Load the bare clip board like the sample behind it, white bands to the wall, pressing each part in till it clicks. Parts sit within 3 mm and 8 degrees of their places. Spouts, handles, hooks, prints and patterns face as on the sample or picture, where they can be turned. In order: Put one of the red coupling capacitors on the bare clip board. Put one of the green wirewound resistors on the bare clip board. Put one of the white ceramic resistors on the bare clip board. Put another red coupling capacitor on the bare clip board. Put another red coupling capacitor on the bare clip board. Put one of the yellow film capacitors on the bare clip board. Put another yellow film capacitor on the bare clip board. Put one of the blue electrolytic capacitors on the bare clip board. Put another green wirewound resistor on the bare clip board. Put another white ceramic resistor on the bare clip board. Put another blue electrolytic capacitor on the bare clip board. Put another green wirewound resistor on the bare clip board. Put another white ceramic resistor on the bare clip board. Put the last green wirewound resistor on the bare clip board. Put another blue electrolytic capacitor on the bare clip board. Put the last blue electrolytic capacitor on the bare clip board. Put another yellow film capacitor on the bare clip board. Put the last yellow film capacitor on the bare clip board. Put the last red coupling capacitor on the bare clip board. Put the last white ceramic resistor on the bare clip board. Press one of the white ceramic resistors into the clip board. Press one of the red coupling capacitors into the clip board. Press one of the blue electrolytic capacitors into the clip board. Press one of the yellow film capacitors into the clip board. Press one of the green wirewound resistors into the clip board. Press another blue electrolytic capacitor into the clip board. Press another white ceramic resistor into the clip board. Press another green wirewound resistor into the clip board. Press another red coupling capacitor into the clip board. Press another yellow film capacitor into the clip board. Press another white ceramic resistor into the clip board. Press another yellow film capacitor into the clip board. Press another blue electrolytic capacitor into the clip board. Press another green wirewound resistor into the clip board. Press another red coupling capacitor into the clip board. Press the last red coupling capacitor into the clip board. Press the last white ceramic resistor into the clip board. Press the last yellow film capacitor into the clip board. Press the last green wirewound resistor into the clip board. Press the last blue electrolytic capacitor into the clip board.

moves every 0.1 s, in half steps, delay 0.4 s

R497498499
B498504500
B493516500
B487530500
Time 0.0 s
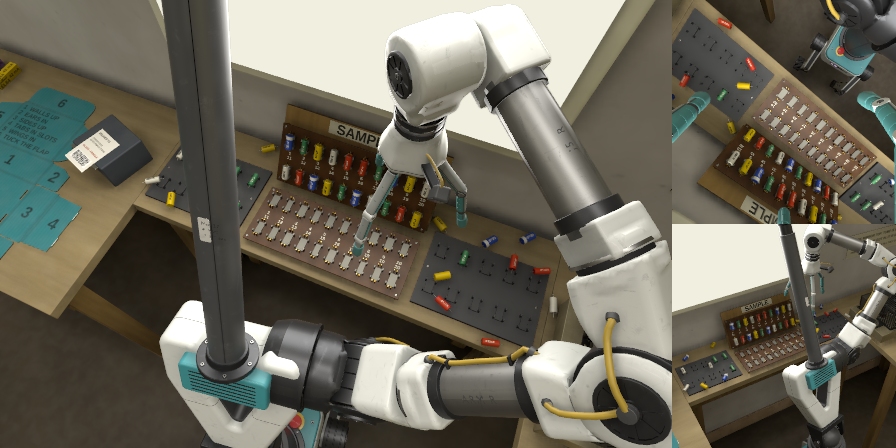C562 R521653340500600500403500524175t500404700i583548700m417548700e567608268

B482543500
B479550500
B479550499
B481544499
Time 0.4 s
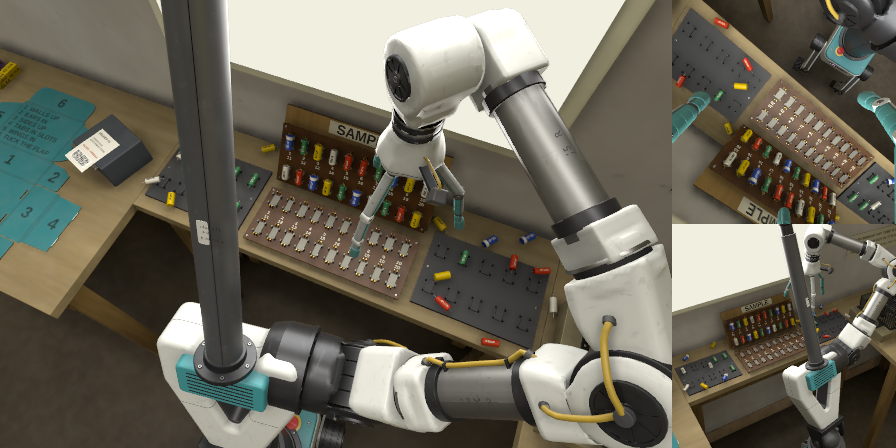C562 R519654339499600500403499524175t500404700i583548700m417548700e564608267

B484534500
B490520500
hold
hold
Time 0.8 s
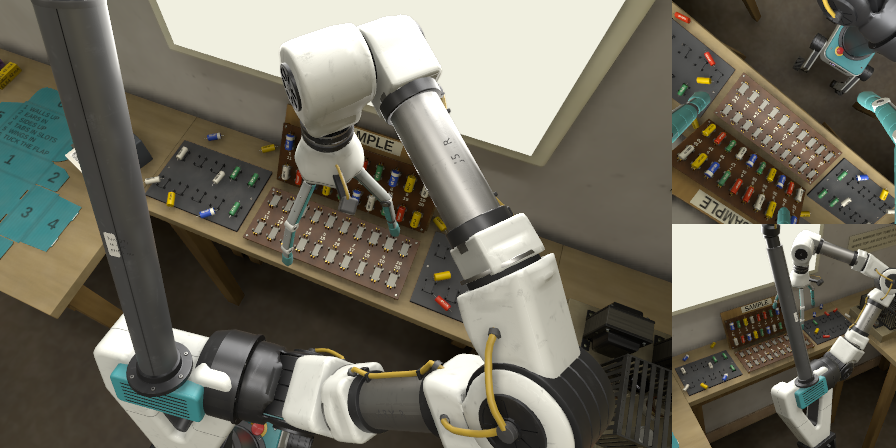C562 R492653336501600500403501524175t500404700i583548700m417548700e541607264

hold
hold
hold
hold
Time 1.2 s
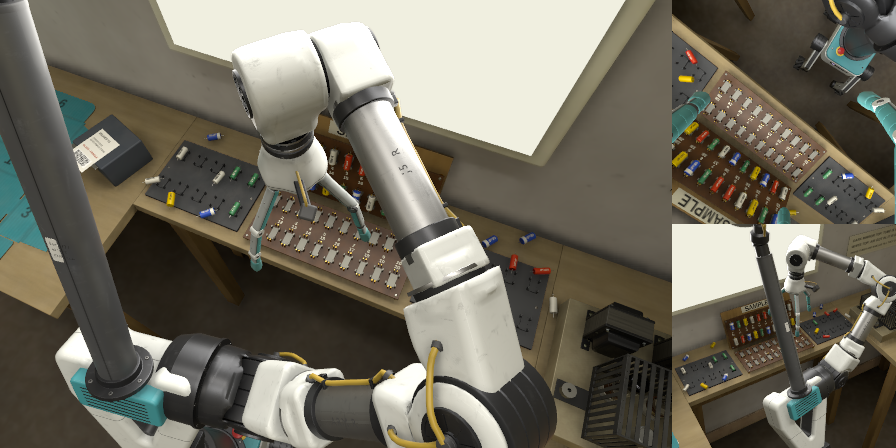C562 R485653334500600500403500524175t500404700i583548700m417548700e532609261

hold
hold
hold
hold
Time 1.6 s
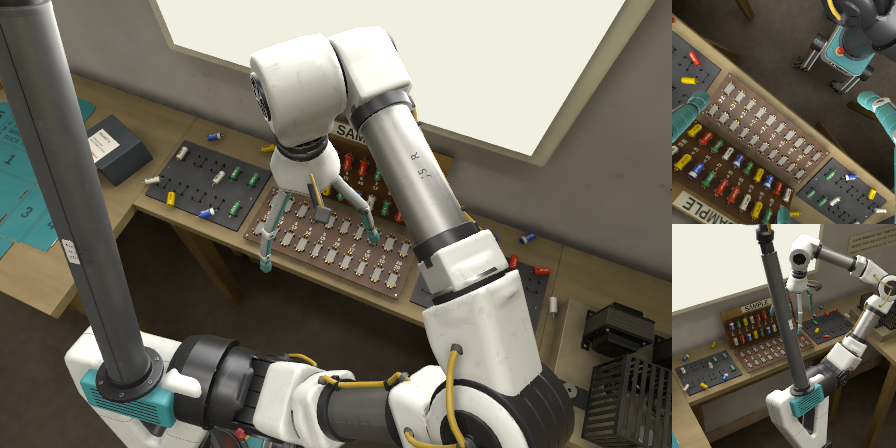C562 R487653334499600500403499524175t500404700i583548700m417548700e532609261

Rt500504499i496498499m504498499
Rt500515503i486492504m514492504
Rt500527506i476486506m524486506
Rt500527505i476486505m524486505
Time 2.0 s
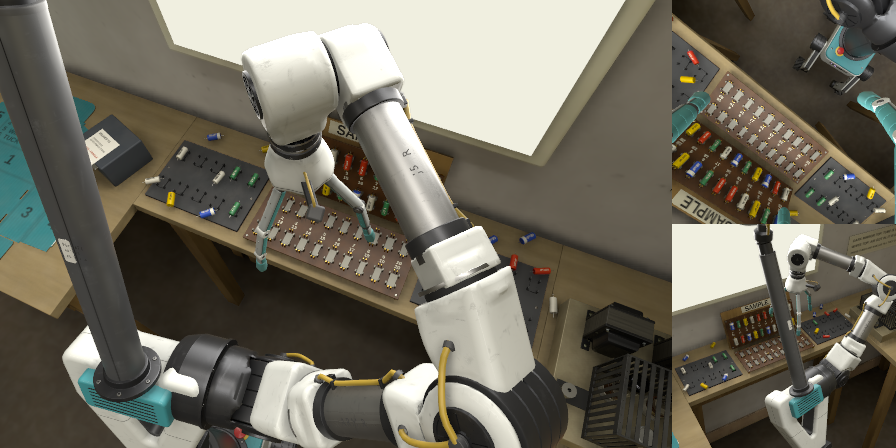C562 R486653334500600500403500524175t500404700i583548700m417548700e531608262

Rt500527503i476486503m524486503
Rt500527501i476486501m524486501
Rt500527499i476486499m524486499
Rt500527497i480489498m520489498
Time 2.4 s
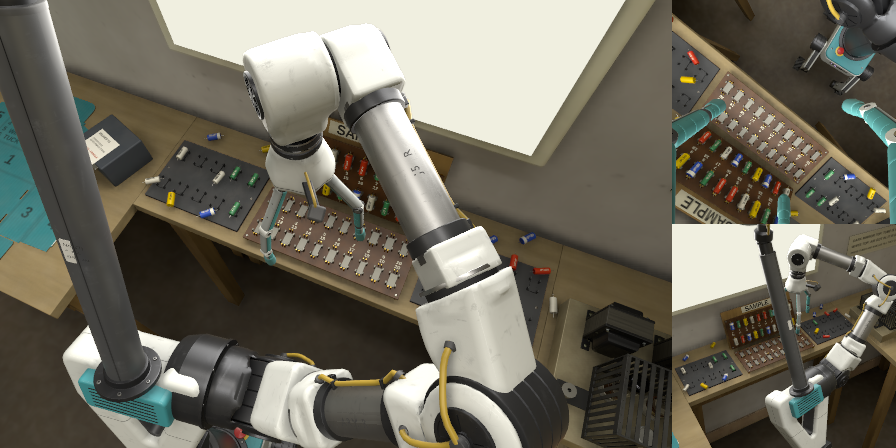C562 R486653334500600500403500524134t500427704i564537704m436537704e532608261

Rt500527496i486492497m514492497
Rt500526494i490494496m510494496
Rt500525492i492495496m508495496
Rt500525490i495497497m505497497
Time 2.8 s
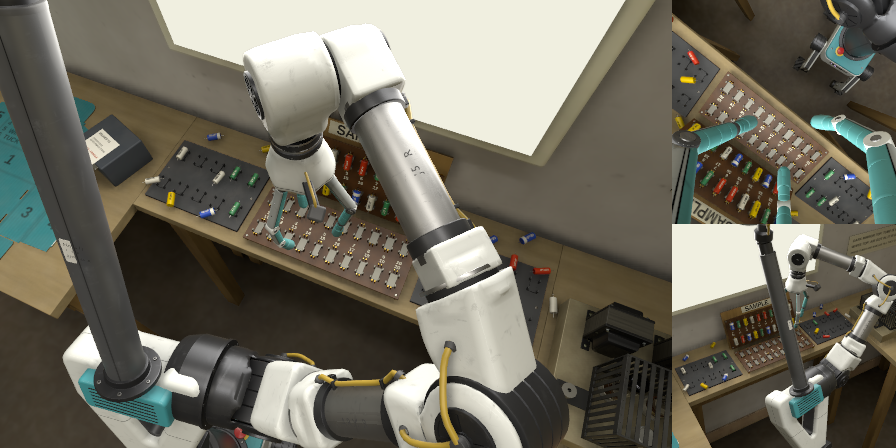C562 R486653334500600500403500524070t500459706i536521706m464521706e532608261

Rt500524489
Rt500523487
Rt500521486
Rt500520485
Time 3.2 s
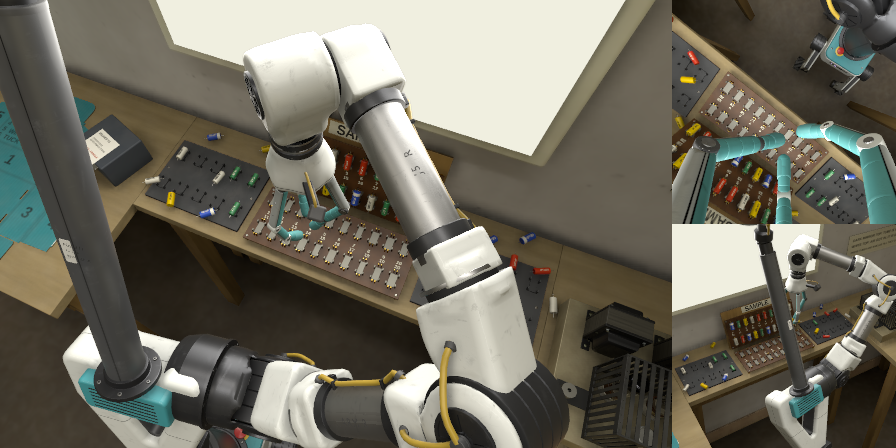C562 R486653334500600500403500524021t500495698i520511701m480511701e532608261

R495496498t500519483
R492496497t500518482
Rt500513484
hold
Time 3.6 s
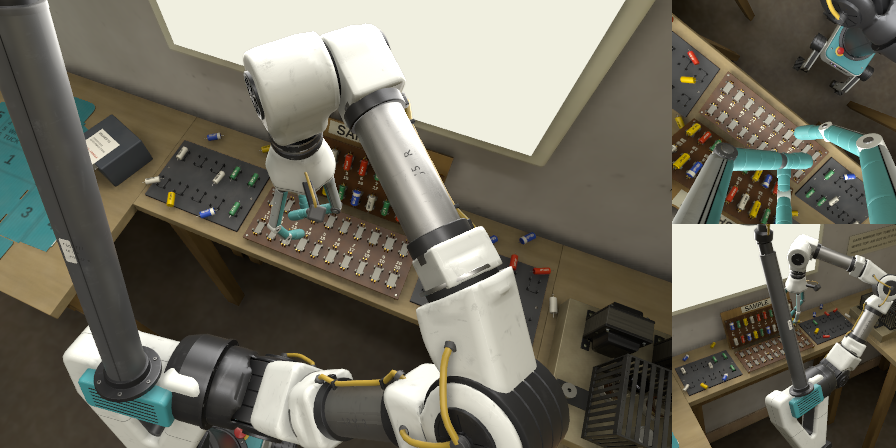C562 R486653334500600500403500524034t500530679i517510699m483510699e532608261

hold
hold
R497490497e497494493
R495480494502500499500e481474478
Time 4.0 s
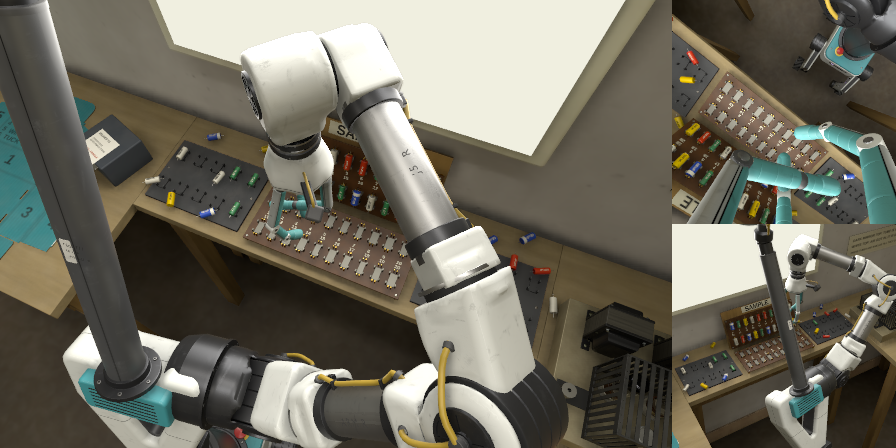C562 R486653334500600500403500524049t500552656i517510699m483510699e531608261

R496464491e467452465
R493448490e459434457
R494436492502500499500e453422459
R496428495e453418464
R497432497502500499500e458420470
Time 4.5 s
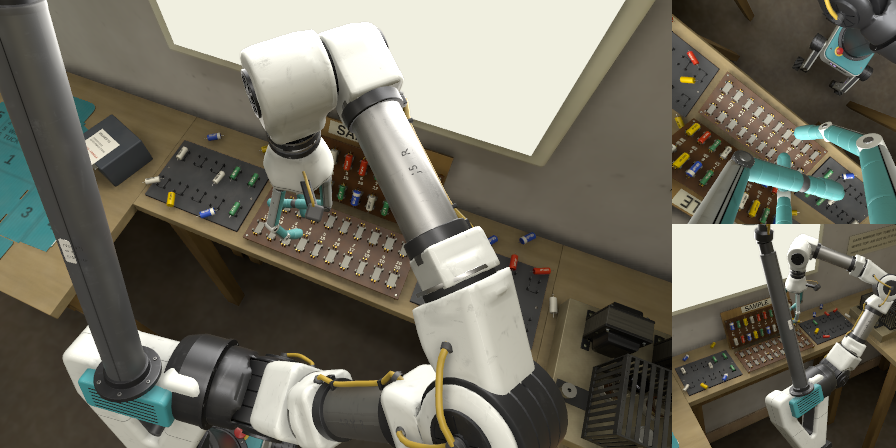C562 R486652334500600500403500524049t500553654i517510699m483510699e530607260

R499438498e465424476
R499442498e477430482
R499444498e486434489
R497444499e495438494
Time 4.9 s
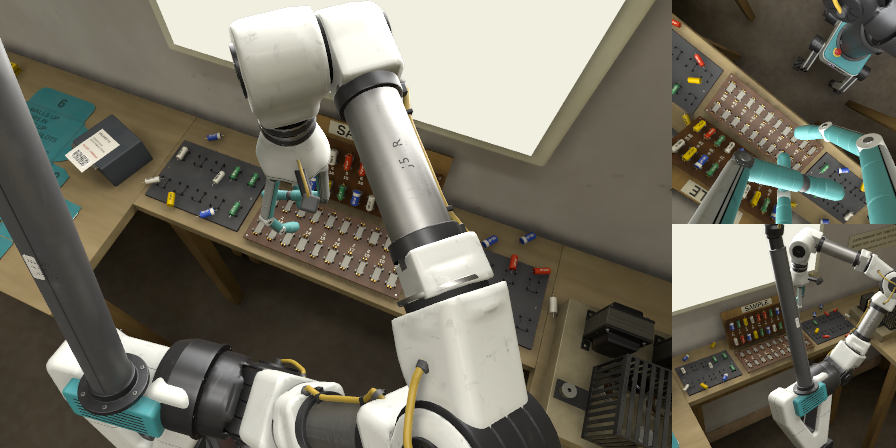C562 R485643332500600501403500524049t500553654i517510699m483510699e522595253

R498444501e499440498
R498442501e503442501
R498442501e503444503
R498444501e506446504
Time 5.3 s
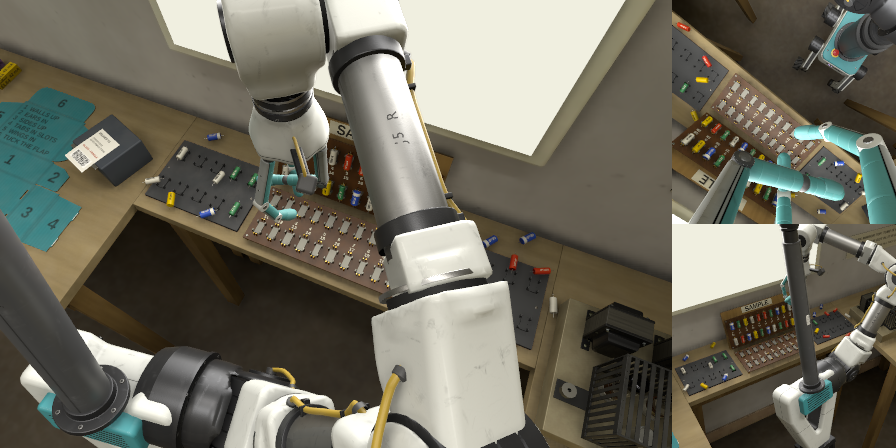C562 R485633332500600501403500524049t500553654i517510699m483510699e516583250

R498446501500500500500e506446504
R496444502e505446506
R496444502e505446506
R497446503e505446506
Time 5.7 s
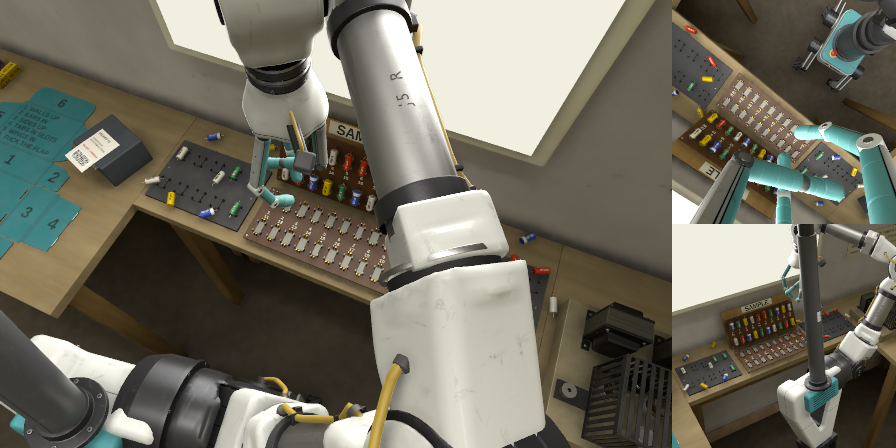C562 R485624332500600501403500524049t500553654i517510699m483510699e516573249

R497452503498500501500e508448507
R500464504e508454507
R500478504e508470507
R499490503e507486506
